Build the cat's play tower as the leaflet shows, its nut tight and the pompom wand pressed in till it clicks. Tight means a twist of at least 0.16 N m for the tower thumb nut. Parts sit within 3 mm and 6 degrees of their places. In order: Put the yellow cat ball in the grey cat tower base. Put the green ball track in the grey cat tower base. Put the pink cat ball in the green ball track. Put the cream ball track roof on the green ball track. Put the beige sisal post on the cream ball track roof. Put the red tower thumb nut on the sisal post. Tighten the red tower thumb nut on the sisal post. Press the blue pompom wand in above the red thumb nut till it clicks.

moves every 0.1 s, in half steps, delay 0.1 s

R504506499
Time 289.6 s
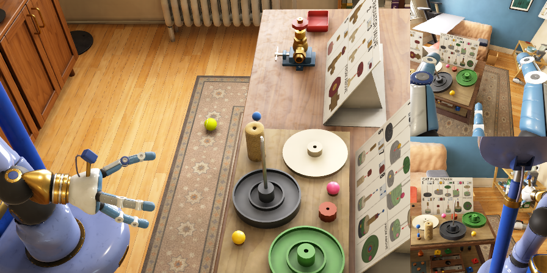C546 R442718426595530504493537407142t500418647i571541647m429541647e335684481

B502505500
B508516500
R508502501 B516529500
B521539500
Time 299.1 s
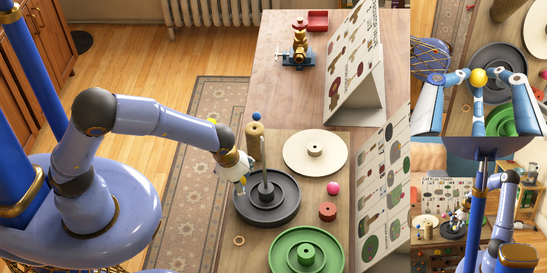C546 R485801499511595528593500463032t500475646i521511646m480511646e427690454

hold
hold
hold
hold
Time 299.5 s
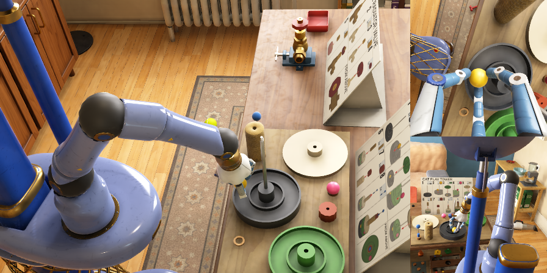C546 R485804500510595528594501466032t500475646i521511646m480511646e430692453

hold
R506502501
R507500503
hold
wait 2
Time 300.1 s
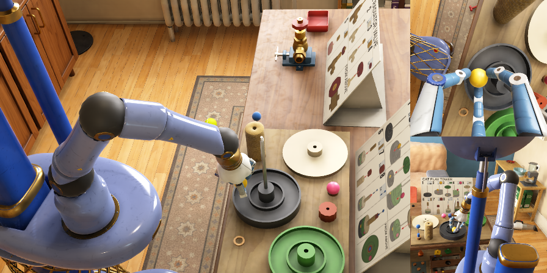C546 R485803500510595528594500466032t500475646i521511646m480511646e430692454

R504516499
R504530497
R506532497502500500500
R504528499
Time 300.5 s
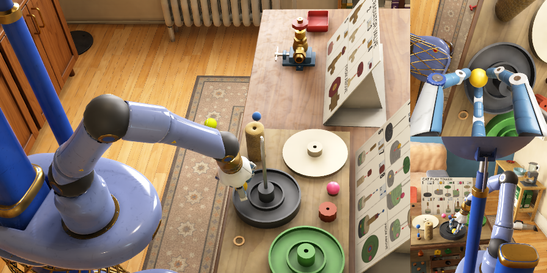C546 R485807500509595529594501467032t500475646i521511646m480511646e432693453

R502526500
R504524501
R504516499
hold
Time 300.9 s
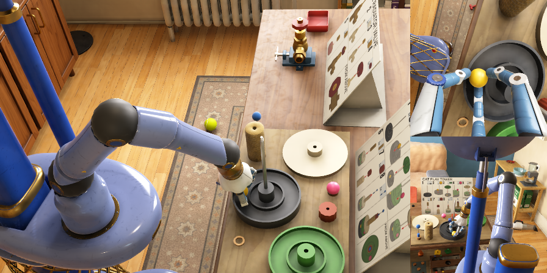C546 R485812500510595529594501467032t500475646i521511646m480511645e435696452

Rt500506498i493496498m505497499
Rt500507497i492495497m506496498
R504504497t500508497i490494496m507495497
hold
R504504499
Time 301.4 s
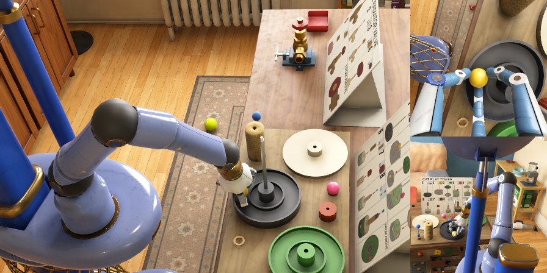C546 R485812500510595529594501466032t500475646i522511646m481510645e435696452

hold
Rt500507498i492495497m505496498
Rt500503499i497498499m502499499
Rt500499500i501500500m499500500
Ri501501500m499501500
Rt500498500i501501500m498501500
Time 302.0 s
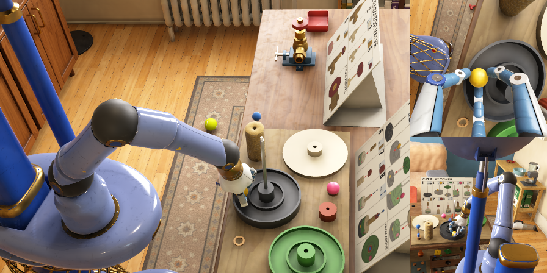C546 R485812499510595529594501466034t500475646i523512646m480511646e435696452

Rt500497500i501501500
hold
hold
Rt500498501
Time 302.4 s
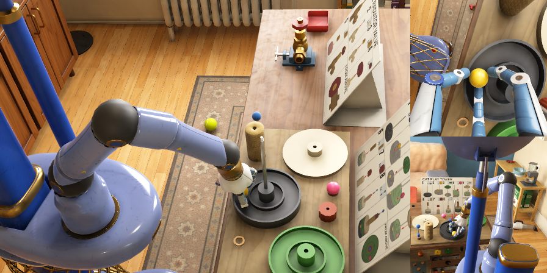C546 R485812499510595529594501466037t500473645i524513646m478512646e435696452

R504502501t500498501
R504500501t500498501
R506496501
R504494499
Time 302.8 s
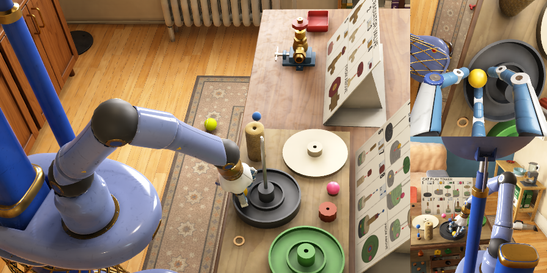C546 R485812499510595529594501466038t500471646i524513646m478512646e435696452

R504496499i501501500m498502500
Rm497502500
Ri501502500m497502500
Rm498501501
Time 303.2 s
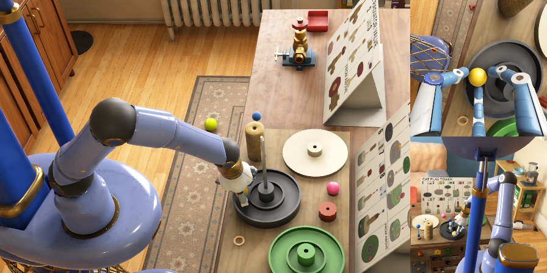C546 R485811499510595529594501466040t500471646i525513646m477513646e434696452

R504500499m499501501
R501482494501498496500
R500460486500498490500
R498444472497500482500
R499440458495500479500t500497500i502501500m498501500
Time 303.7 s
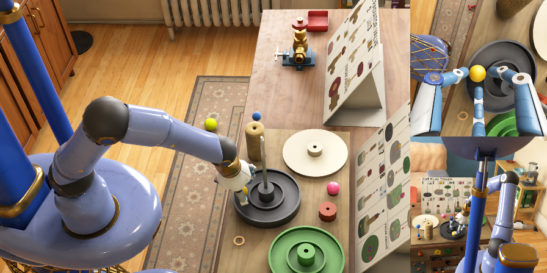C546 R485806498513595529594497467043t500471646i525515646m475515647e429693452

R513442441491498479500t500492500i507504500m493504500
R528452431489498480500
R541460427487500482500
R549468425486502486500
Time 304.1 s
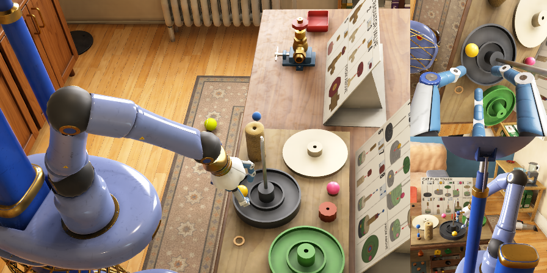C546 R486794485528593523593480469055t500464646i530518646m470518647e414685453

R559478426486500486500
R563488425486500486500
R565496425484502486500
R566506429482502489500
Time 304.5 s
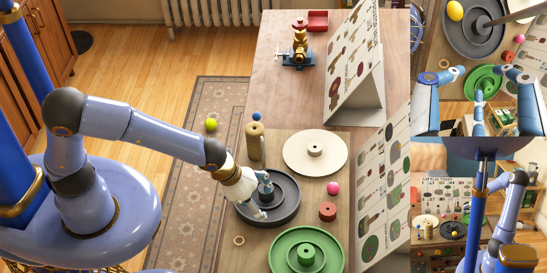C546 R497788468538592513590467472058t500463646i532519646m468519647e414685451

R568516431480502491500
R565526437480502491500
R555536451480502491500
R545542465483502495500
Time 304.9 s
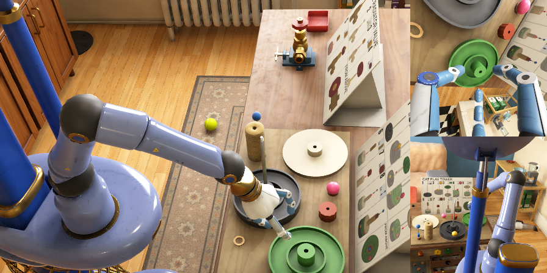C546 R511791453544590500587457476059t500463646i532519646m468519647e423689450

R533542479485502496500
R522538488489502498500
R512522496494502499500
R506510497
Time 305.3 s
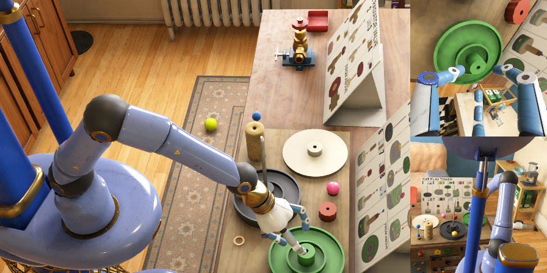C546 R518799448547588491586453480059t500463646i532519646m468519647e432694454

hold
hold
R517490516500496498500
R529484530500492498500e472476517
